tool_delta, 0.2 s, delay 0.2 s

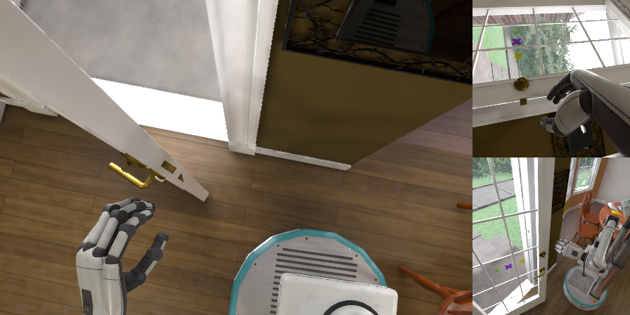R -170 824 0, 56 52 65, -47 -45 76, 51, tips 21 30 177, 30 102 178, 6 103 178, -18 104 173, -39 106 155. Camera 2076, -1 99 15, 100 1 0

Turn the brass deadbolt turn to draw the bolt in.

R588519492490467462499t500500500i500500500m500499499r500500500l500500500
